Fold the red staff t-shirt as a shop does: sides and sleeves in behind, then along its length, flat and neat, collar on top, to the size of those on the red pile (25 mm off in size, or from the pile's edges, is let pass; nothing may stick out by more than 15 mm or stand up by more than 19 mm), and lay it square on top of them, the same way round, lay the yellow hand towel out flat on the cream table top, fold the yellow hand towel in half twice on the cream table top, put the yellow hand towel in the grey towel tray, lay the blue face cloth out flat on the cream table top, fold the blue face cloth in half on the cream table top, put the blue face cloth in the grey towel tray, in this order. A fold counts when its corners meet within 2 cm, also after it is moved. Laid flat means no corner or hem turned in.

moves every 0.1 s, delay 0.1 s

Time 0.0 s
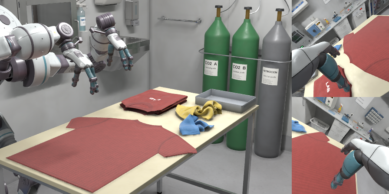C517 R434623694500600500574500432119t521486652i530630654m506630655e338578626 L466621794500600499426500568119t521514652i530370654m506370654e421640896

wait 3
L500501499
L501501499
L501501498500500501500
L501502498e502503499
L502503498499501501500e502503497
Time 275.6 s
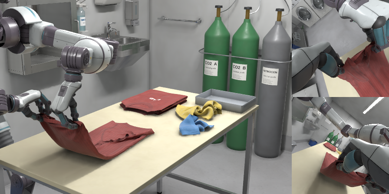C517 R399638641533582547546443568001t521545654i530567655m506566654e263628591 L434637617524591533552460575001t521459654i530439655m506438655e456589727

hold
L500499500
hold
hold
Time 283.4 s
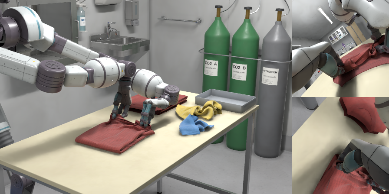C517 R464679753465575444540566564000t521545654i530566655m506565654e401609682 L502679728465574443539567563000t521459654i530438655m506437656e444628829

L500500500
hold
hold
hold
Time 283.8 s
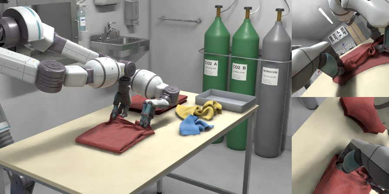C517 R464679753465575444540566564000t521545654i530566655m506565654e401609681 L502679728465574443539567563000t521459654i530438655m506437656e444629829

R500500501501500499500 L501500501
R501500502502500498500 L502500502
R502501503504500497500 L502501503501500499500
R502501504506500497500 L503501504
R502501504506500496500 L503500504501500499500
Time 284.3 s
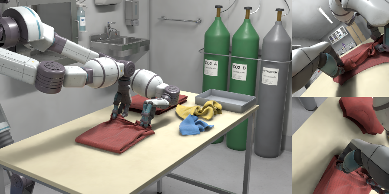C517 R465679754467578447541563566000t521545654i530566655m506565654e401609680 L502680729465575444539566564000t521459654i530438655m506437656e444628829

R503501504506499496500 L503500504501500499500
R503501504505499497500 L503501504
R502501502503500498500 L502501503501500500500
hold
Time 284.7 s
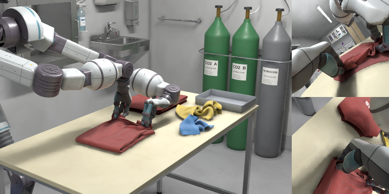C517 R466680755472584453544555571000t521545654i530567655m506565654e399612676 L504680731466576445540565565000t521459654i530438655m506437656e444628829

hold
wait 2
Rt501516495i500491496m501497498 Lt501483495i499510496m500506496
R500500501501500500500t501508497i500498498m500503499 L501500501t501490497i500501499m500498498
R501499501t500497499i500508500m500510500 Lt500500499i500488501m500488500
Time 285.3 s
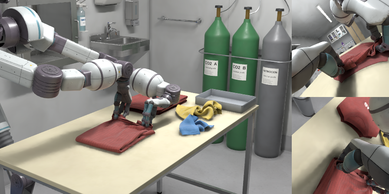C517 R466680756472585454544553572000t521545654i530567655m506565654e399612675 L504680731466576445540564565000t521459654i529438655m506437656e444628829

R501499501501500500500t500491500i500511500m500512501 L501499501t500504500i500484502m500488500
R501498502501500499500t500490500i500511500m500511501 L501499502t500506500i500483499m500487499
R501498502501500499500i500506500m500505500 L502499503i500490499m500493499
R502498504502501499500t500498500i500502500 L503499504501500499500i500496499
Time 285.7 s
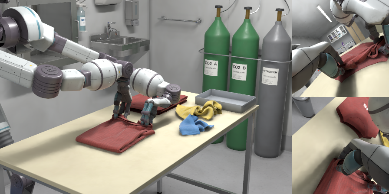C517 R467680756473585456545552573019t521538653i530578655m506578655e399612675 L504680732466576445540564565017t521461653i529424656m506424655e444627829

R503498505503501499500 L504498505502500499500
R505497507504500498500 L505497508503500498500i500501500
R506496509505500497500 L506496509503500498500
R505496510506500496500 L506495509504500497500
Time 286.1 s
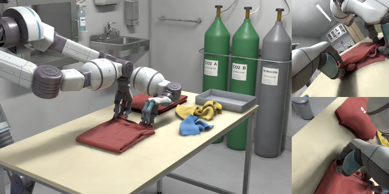C517 R468679759474588459546548575023t521536653i530580655m506580654e399613675 L506679735468579447541562567022t521463653i529420655m506420654e445626830

R505496509507500495500 L506495508505500497500e503488505
R504495506507500495500 L505494506505500497500e503487506
R502493503507500496500 L503493504506500496500
R500490499507500496500 L500490501507500495500
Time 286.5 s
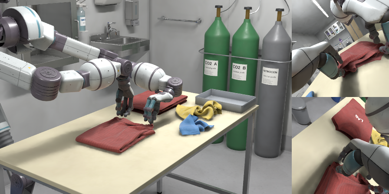C517 R470677763480593468549538579023t521536653i530580655m506580654e398615673 L509677738471583452544556571022t521464653i529421655m506420654e446621832

R499484497508500495500e496494475 L498484498509500495500
R497479495509500494500e497487468 L495479495511500494500
R496476493509500494500e494489468 L495474493512500492500
R495476493509500495500e493490470 L495474493512500492500
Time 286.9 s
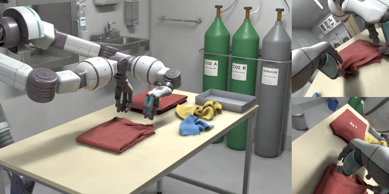C517 R470669762488597481552522583023t521536653i530580655m506580654e395612659 L508670738479592466548539578022t521464653i529421655m506420654e447612838

R497476494509500495500e495486472 L496475493511500493500
R497483496507500497500e496490479 L497482495509500495500
R498489497504500498500 L498487497506500497500
R499494499 L499493498
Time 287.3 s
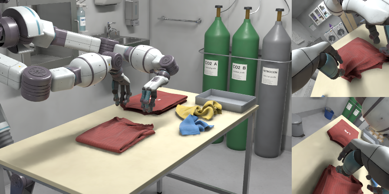C517 R469661760495599491553510584023t521536653i530580655m506580654e393608651 L507661736488597480551523583022t521464653i529421655m506420654e448607839

R500498500501500500500 L500498500500500499500
hold
L500500500
hold
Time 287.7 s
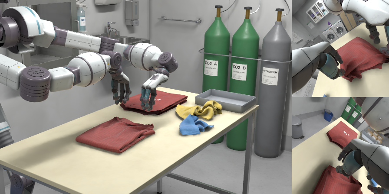C517 R469659761495600493553508585023t521536653i530580655m506580654e393608650 L506659736490598482551520583022t521464653i529421655m506420654e448606840

hold
R499501497t500496500i500504500m500504500 L499500497t500504500i500496500m500497500
R497501494t500495500m500505500 L497501494501500500500t500505500i500495500m500495500
R494502488501500499500t500496500i500504500 L493502488502501499500m500496500
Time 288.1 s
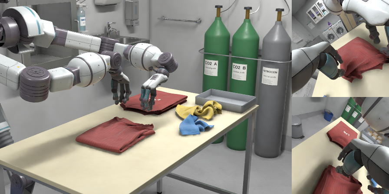C517 R468660760495600493553508585027t521534653i530582655m506582654e393609649 L506660735490598482551520583026t521466653i529419655m506419654e448606840

R490502484502500499500 L491502483502501499500
R487503478502500499500 L488503478503500499500
R486504474502500499500 L486503475504500498500
R484505470502500499500e479506468 L483504471504500497500e505502489
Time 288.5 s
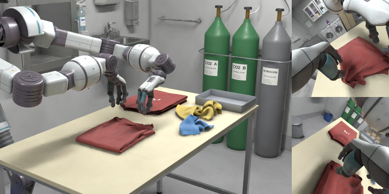C517 R464661752497600495553505585032t521532653i530584655m506584654e388611642 L502661727491599486552516584032t521468653i530416655m506416654e450607837

R481505467503500499500e475506465 L481505467503500497500e507502486
R479505464503500498500 L480504464504500498500
R478506462503500498500 L479505463505500498500
R478506460503500499500 L478505461505500497500
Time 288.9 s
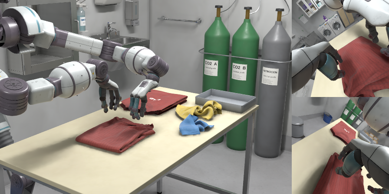C517 R456663738501600499553500585032t521532653i530584655m506584654e377614627 L494663713495600493553509585032t521468653i530416655m506416654e452609830

R478507460503500499500 L478506460504500496500
R478507460504500499500e461505466 L478506460504500497500e509505472
R477506460504500499500 L478505460505501497500
R477506460503500498500 L478505461505501497500
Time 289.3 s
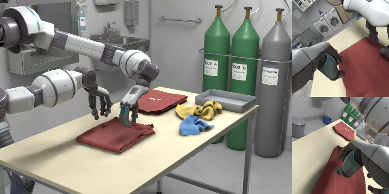C517 R446665720503600505553494585032t521532653i530584655m506584654e361618611 L485665696500600500553500585032t521468653i530416655m506416654e456612819

R478507461503500498500 L478506462504500497500
R480505463503500499500 L480505464504500497500
R481505467503500499500 L481504467504500497500e506502469
R483505470502500499500 L483505470503500498500e505501471
